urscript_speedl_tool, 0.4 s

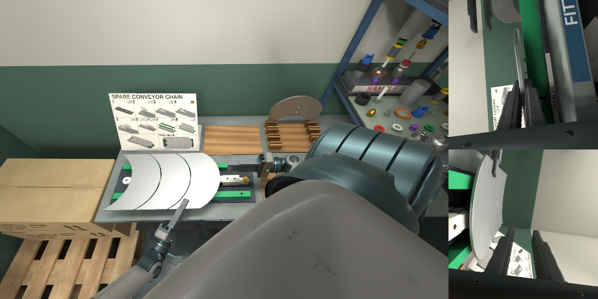R 26 686 406, -100 0 -2, 0 -100 1, 30. L -163 794 289, 40 -2 92, 3 100 1, 6. Base. Head -43 54. Camera 851, 0 81 58, 100 0 0

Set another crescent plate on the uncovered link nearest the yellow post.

speedl(in_tool([0.000, 0.000, 0.000, 0.00, 0.00, 0.00]), a=5) # right
rq_move(194) # right
speedl(in_tool([-0.002, 0.010, 0.000, -0.02, 0.00, 0.03]), a=5) # left
rq_move(254) # left
set_base([0.000, 0.000, 0.000])
set_head([0.00, 0.00])
